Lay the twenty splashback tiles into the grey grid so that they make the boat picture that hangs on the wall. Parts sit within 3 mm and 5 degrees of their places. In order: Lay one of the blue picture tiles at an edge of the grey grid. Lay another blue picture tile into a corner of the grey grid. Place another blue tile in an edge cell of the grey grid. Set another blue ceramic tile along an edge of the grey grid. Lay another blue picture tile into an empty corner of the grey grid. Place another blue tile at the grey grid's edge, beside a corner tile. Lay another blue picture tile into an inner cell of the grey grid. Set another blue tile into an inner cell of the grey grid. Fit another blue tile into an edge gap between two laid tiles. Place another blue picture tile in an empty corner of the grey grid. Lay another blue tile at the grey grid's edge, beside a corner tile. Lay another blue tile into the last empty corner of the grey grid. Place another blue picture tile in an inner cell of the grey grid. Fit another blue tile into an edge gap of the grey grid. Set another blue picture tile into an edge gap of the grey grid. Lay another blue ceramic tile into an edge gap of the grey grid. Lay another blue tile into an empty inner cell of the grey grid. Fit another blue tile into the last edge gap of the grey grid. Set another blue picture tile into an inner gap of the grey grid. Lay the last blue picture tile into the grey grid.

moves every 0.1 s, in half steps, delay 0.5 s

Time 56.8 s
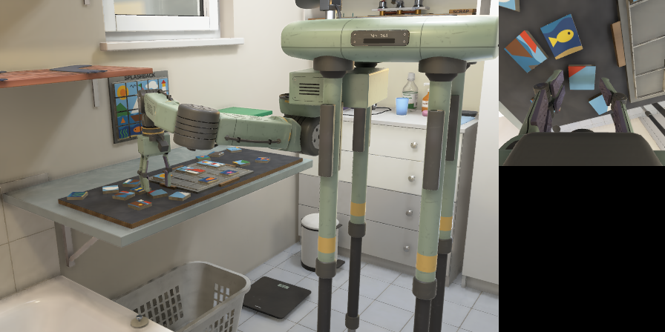C515 R430607602500600500584500554059e471550522

hold
hold
hold
R500498500500500500492
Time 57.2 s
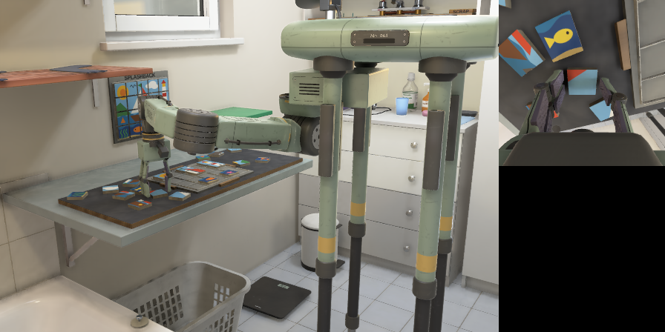C515 R429612602500600500584500554056e470552522

R500488500
R501474502500498500500
R506464513500488500500
R514462526500476500500e493468519
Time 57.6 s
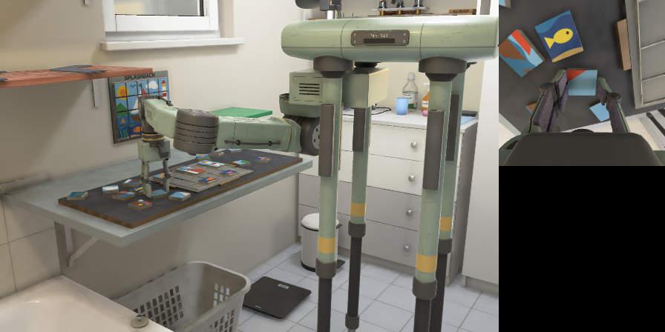C515 R429612602500600500584500554047e470553522

R528472551500456500500e484464531
R539482572500436500500e475462547
R545492590500422500500e468462561
R550496598502414499500e468458570
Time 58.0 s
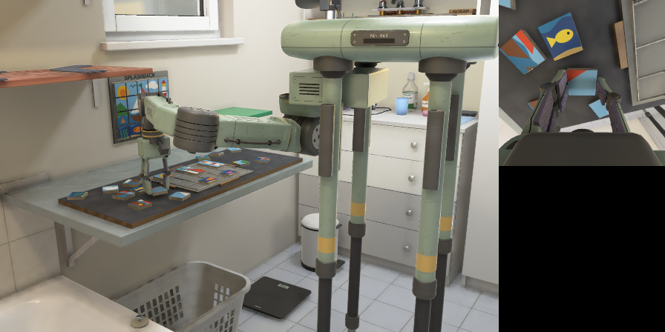C515 R430609602500600500584500555046e470552522

R554500601502410499500e464474577
R554500601502408499500e459496581
R553500602500406500500e462494586
R554500603500406500500e462506593
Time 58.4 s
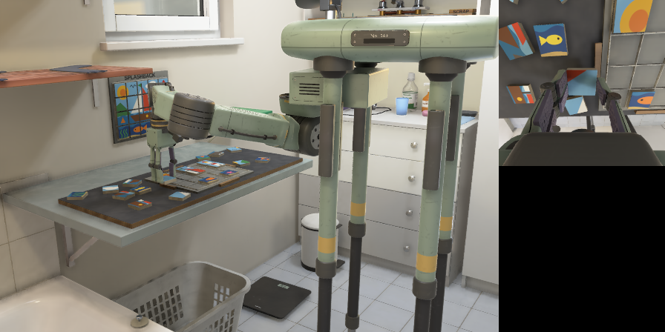C515 R436603614500600499559501581046e467545528

R554500603501406502500e468502596
R553502602503410501500e480486596
R545506585503422501500
R537510566502438499500
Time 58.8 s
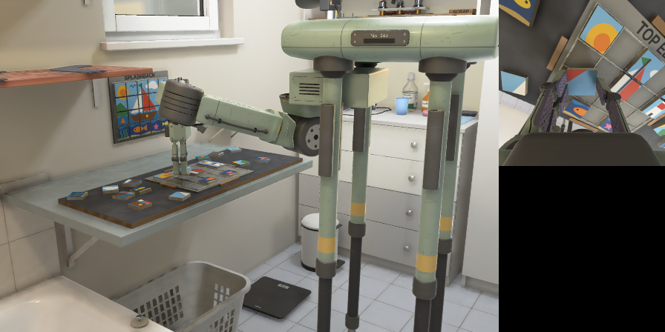C515 R446603635500600500500500600046e460539543

R522512543502458499500
R512512523500476500500
hold
R501502502
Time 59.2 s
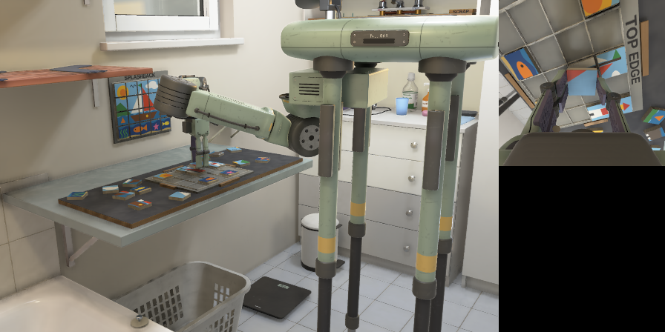C515 R457604656500600499440500580046e453538563

hold
hold
R500508500
R500516500502500499500
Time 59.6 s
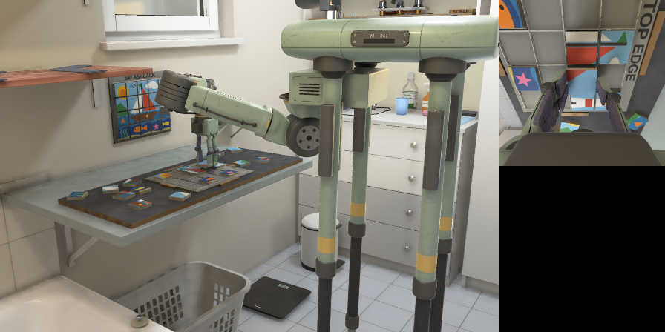C515 R461606664500600499421500562046e452536574

R500518500
R497514499
R497508499
R500504500501500502512
R500502500
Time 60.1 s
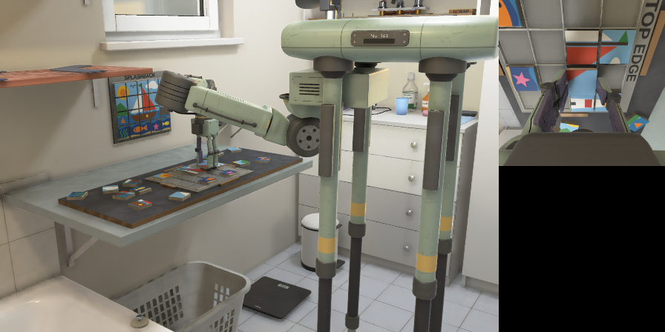C515 R461607664500600500421500562046e452536575

hold
hold
R500498500
R500488500
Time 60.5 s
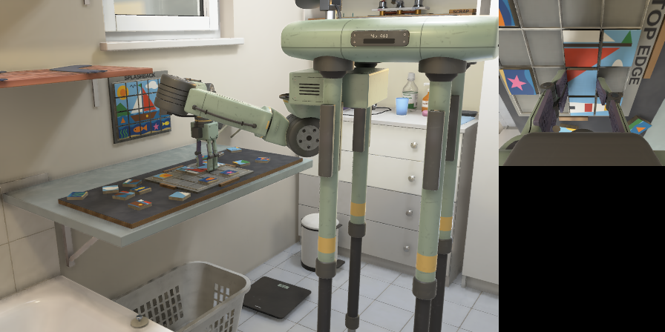C515 R461610664501600500421500562047e452538574

R502478503e506484501
R505470516500502500500
R510470534500506500500
R519480564499510498500
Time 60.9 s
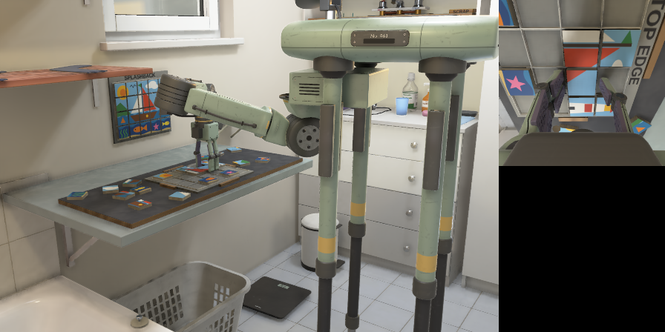C515 R461610664500600501421499562059e452538574

R526492590498514501500e502502596
R531500613498518501500e508508618
R534500625501520502500e517512627
R535500627500520500500e525518626
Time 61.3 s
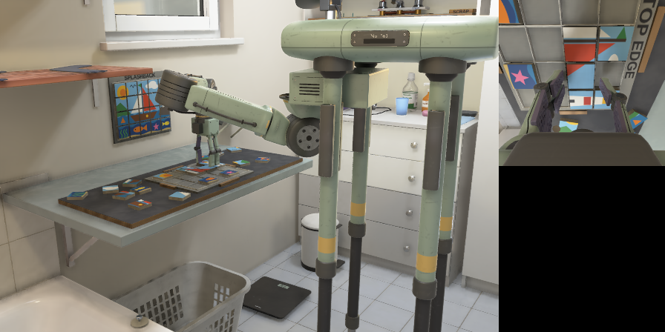C515 R462605666500600501422499562059e452536575

R538500630503520501500e535518627
R538502630501520502500e545524623
R538500630503522501500e556526626
R536502628501522502500e568530623
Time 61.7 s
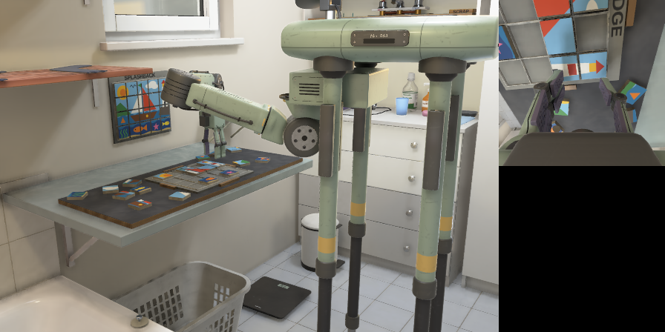C515 R467603685500600499429501570059e453536593

R534502625503520501500e580526615
R530510607503516501500
R524518587503514501500
R514522555501510502500
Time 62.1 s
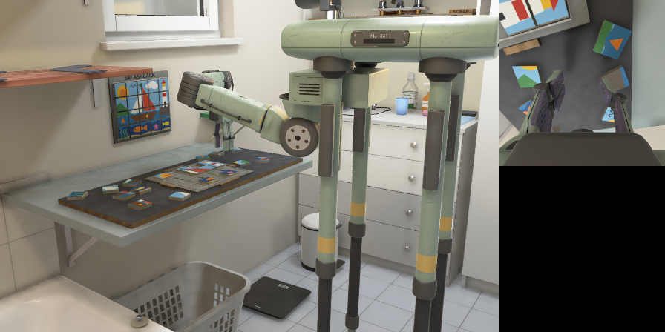C515 R475603712500600499440501580059e460541620

R506520532
R501512513
hold
hold
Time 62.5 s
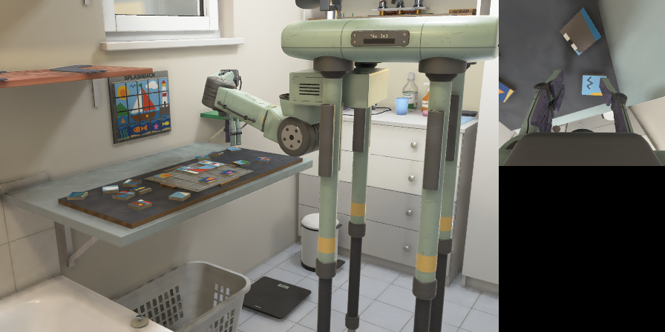C515 R481604736501600499451501587059e475546644

hold
R498512501
R497522499501502502500
R499524498
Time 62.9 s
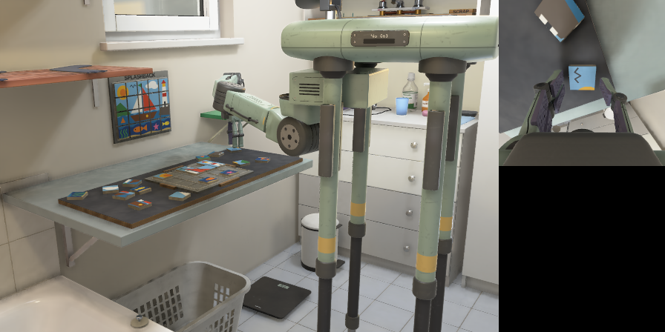C515 R483608742500600499454501589059e483551652

R500516500500500500482
hold
hold
hold
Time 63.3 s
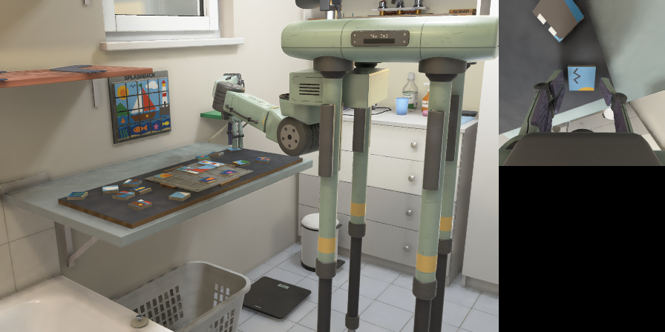C515 R483608742500600500454500589059e483551652

hold
hold
R500498500500500500492
R500486500
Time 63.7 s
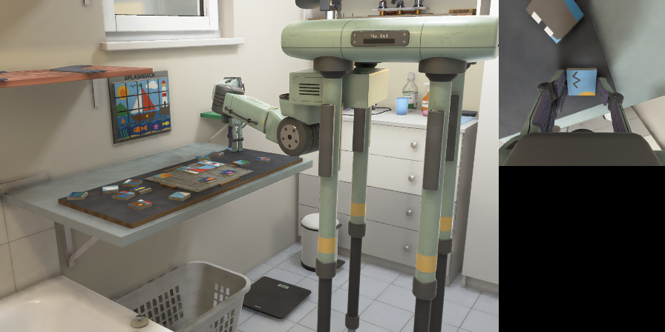C515 R483612742500600500455500589048e482553652

R499472498500502500500
R493462485500512500500
R483464470500524500500e472470468
R469472444500546500500
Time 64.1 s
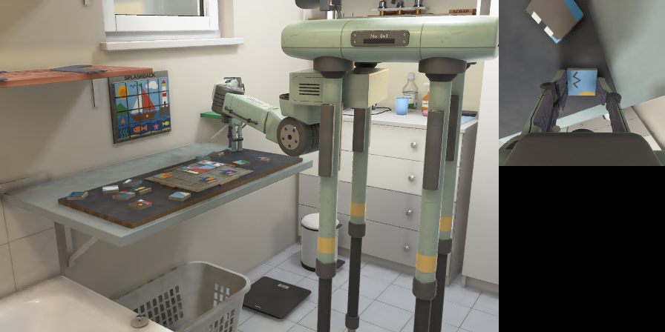C515 R483612742500600500454500589047e482553651

R458484422500566500500
R447494401499584498500
R441498393497594499500e422492396
R440500387497598499500e430494393
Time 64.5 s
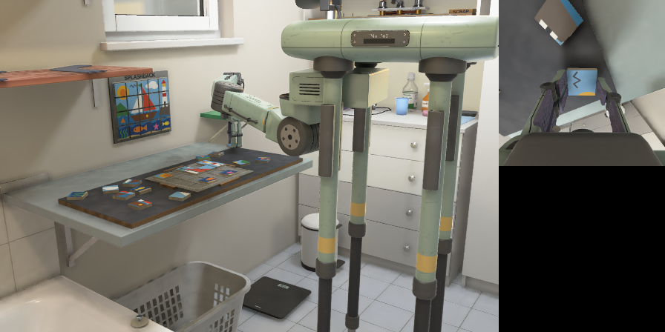C515 R482606740499600500460500592046e482551651

R442500390497596499500e440500391
R441502388497596499500e448508391
R440502387497598499500e455510389
R439500385497598499500e463512389
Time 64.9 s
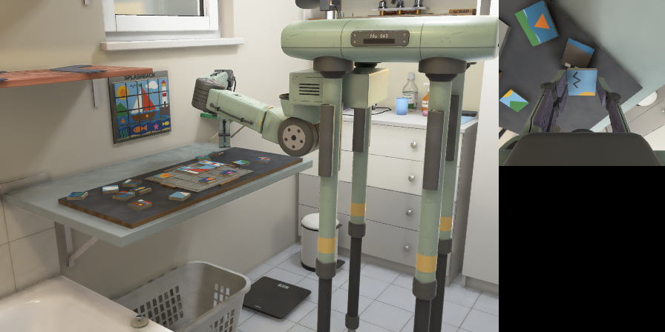C515 R473603723499600501508499600046e468546636

R438500388497598499500e471514391
R438502388497598499500e478518391
R442506390497596499500e486522395
R441502388498596501500e493520396
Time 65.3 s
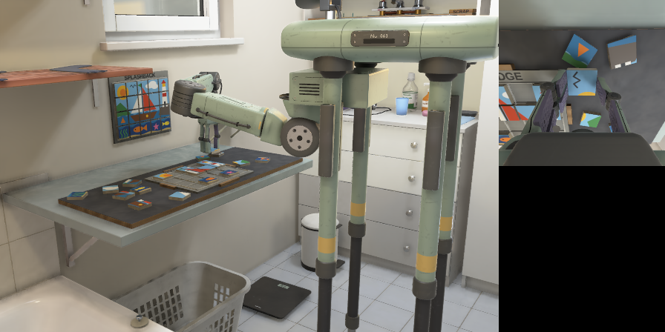C515 R461603700499600501569500572046e455546613

R442502390500594500500e500518398
R451504408499580498500
R460508426497566499500
R474510452498544501500
